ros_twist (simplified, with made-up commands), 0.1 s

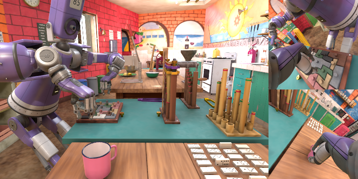R 426 -303 912, 0 0 -100, 99 14 0, 14, tips 15 26 124, 15 67 126, 6 43 74, -10 40 66. L 276 162 873, 0 -7 -100, 35 93 -6, 14, tips 15 -26 124, 15 -67 125, 6 -43 74, -10 -41 66. Base. Camera 749 -771 1128, -28 93 -22, 96 29 -1

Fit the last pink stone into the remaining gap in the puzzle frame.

right_twist: {linear: {x: 0.000, y: 0.000, z: 0.000}, angular: {x: 0.00, y: 0.00, z: 0.00}}
right_gripper: {position: 0.014}
right_thumb: {thumb_x: 0.000, thumb_y: 0.000, thumb_z: 0.000}
right_index: {index_x: 0.000, index_y: 0.000, index_z: 0.000}
right_middle: {middle_x: 0.000, middle_y: 0.000, middle_z: 0.000}
right_ring: {ring_x: 0.000, ring_y: 0.000, ring_z: 0.000}
left_twist: {linear: {x: -0.038, y: 0.231, z: 0.060}, angular: {x: 0.00, y: 0.00, z: 0.00}}
left_gripper: {position: 0.015}
left_thumb: {thumb_x: 0.000, thumb_y: 0.000, thumb_z: 0.000}
left_index: {index_x: 0.000, index_y: 0.000, index_z: 0.000}
left_middle: {middle_x: 0.000, middle_y: 0.000, middle_z: 0.000}
left_ring: {ring_x: 0.000, ring_y: 0.000, ring_z: 0.000}
cmd_vel: {linear: {x: 0.000, y: 0.000}, angular: {z: 0.00}}
